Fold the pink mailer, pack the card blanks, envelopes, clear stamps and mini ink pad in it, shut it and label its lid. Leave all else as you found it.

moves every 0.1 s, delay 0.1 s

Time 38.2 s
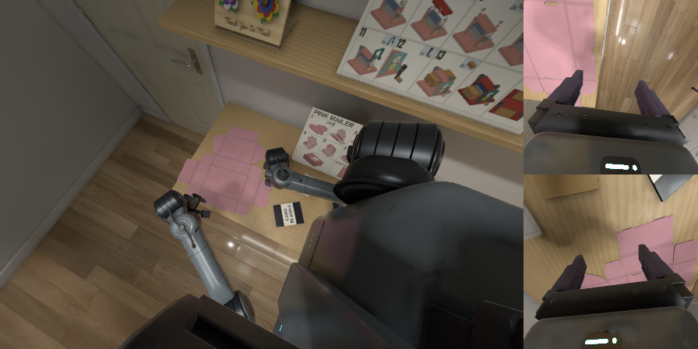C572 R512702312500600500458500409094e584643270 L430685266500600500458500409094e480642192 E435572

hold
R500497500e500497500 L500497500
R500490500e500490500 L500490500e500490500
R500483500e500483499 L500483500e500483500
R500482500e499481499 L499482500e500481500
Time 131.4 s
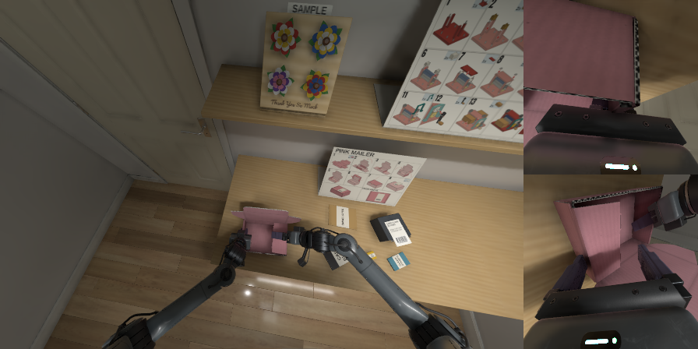C564 R520712275438576520422437497092e606639203 L476733284506583555401501510013e414649198 E500563

R506505499500500500460
R507506499
R508507499
R508507500
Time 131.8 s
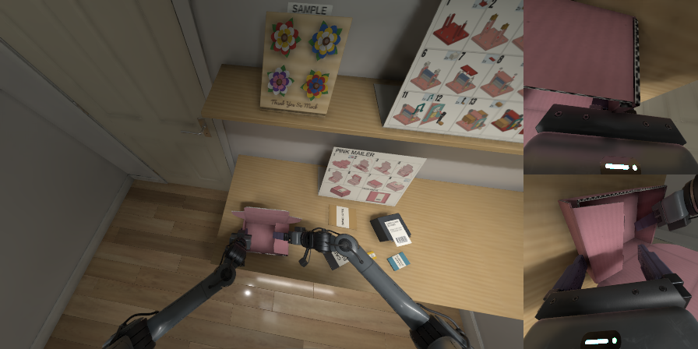C564 R522714275438576520422437497092e607638202 L476733284506583555401500510013e414649198 E500563

R508506500
R507505500500500500460
R505503499500499501464
R502501499
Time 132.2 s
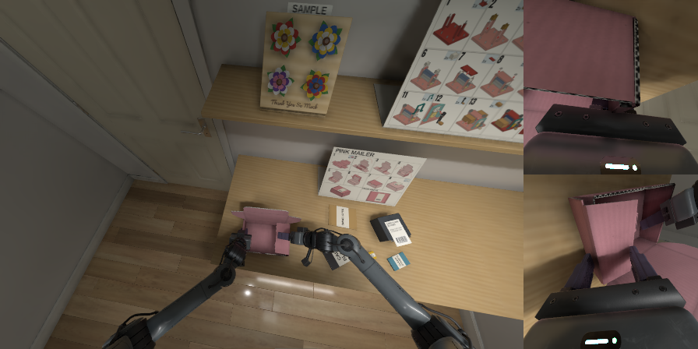C564 R525717275438576520422437497058e607638202 L476733284506583555401501510013e414649198 E500563

R501500499500500500500
hold
hold
hold
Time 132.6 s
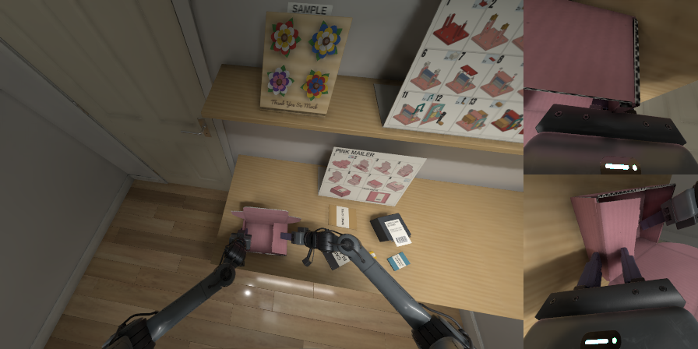C564 R525717275437575520423437497036e607638202 L476733284506583555401501510013e414649198 E500563

R500502500503502493500
R499503501506504486500
R498503501508505484500
R499503501508505484500
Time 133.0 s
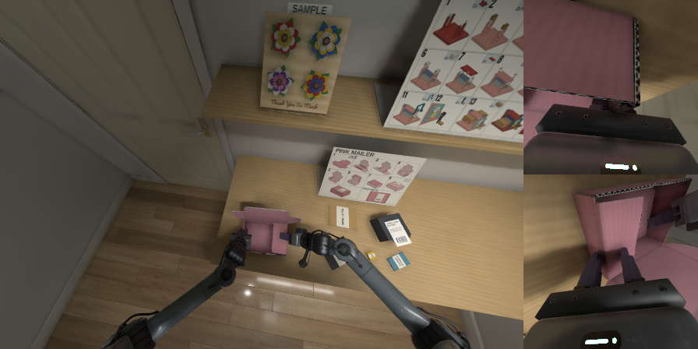C564 R525718276449582527415448496037e607638200 L476733284506583555401500510013e414649198 E500563

R499502501508504484500
R499503502508504484500
R499504502508506484500
R499505502508507485500e489507507
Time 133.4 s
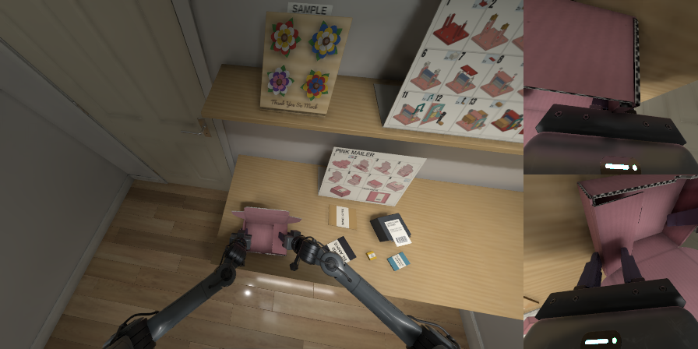C564 R525719277472587540404471497037e603640197 L476733284506583555400500510013e414649198 E500563

R499506502509508485500
R500508502509508486500
R500509501508507487500
R500512501506506489500
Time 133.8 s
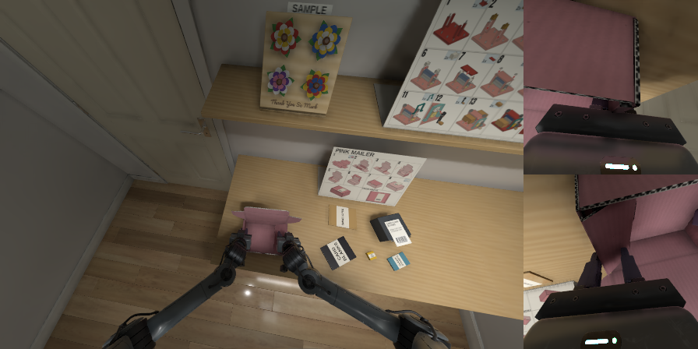C564 R525721278497585553401492506037e597643202 L476733284506583555400500510013e414649198 E500563

R501518500504503493500
R499523499
R499517498
hold
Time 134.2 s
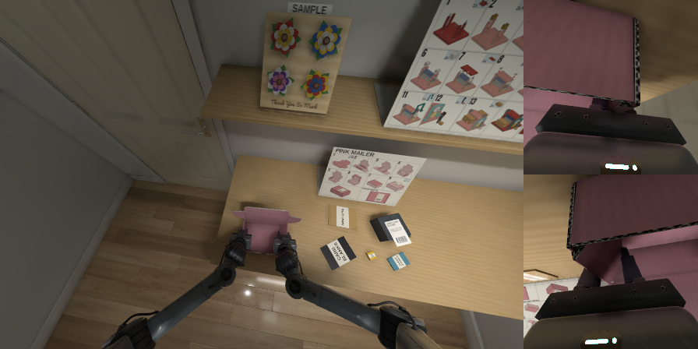C564 R525728278506582557401501510037e589647206 L476733284506583555400500510013e414649198 E500563

hold
hold
R501503499500500500490
R504504499500500500490
R507504498500500500490
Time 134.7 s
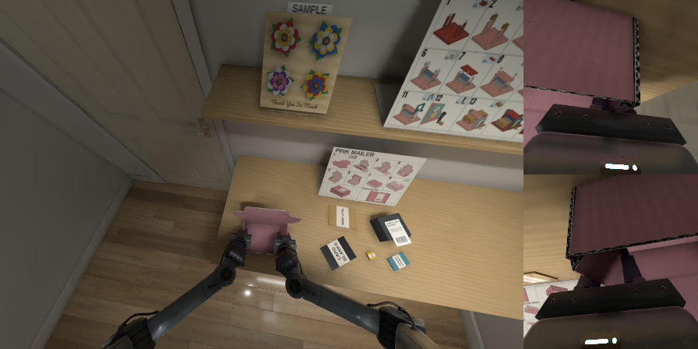C564 R525728278506582557400500510037e589647206 L476733284506583555400500510013e414649198 E500563

R507504498500500500490
R506504498499501499490
R504503498499500499490
R503506499500500499490e500500503
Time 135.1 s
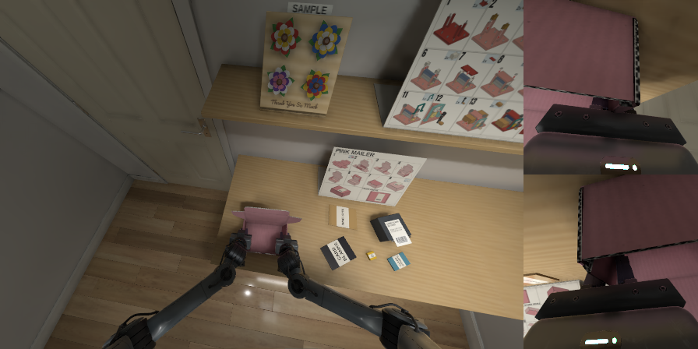C564 R527729278506582557401500510022e590646205 L476733284506584555401500510013e414649198 E500563

R502510499
R501512499
R500513499499500499500
R500513498499500499495
